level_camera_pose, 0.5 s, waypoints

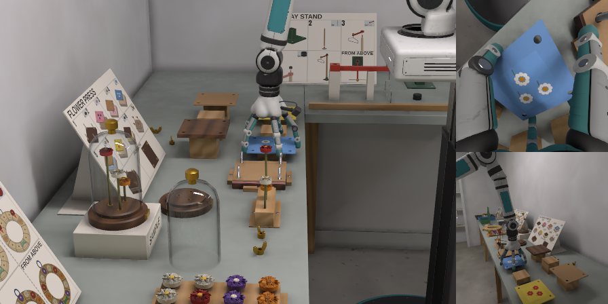R 111 690 1901, 0 100 0, -100 0 9, 151, tips 0 -84 147, 103 -34 137, 48 68 148, -48 68 148, -101 -33 139. Base. Camera 730, -1 35 94, 100 1 0
R528673725500600500400500509151t500500500i500500500m500500500r500500500l500500500 B500500500

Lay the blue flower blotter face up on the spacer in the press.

R526660720500600500400500509136t500511502i497501503m496492502r503492502
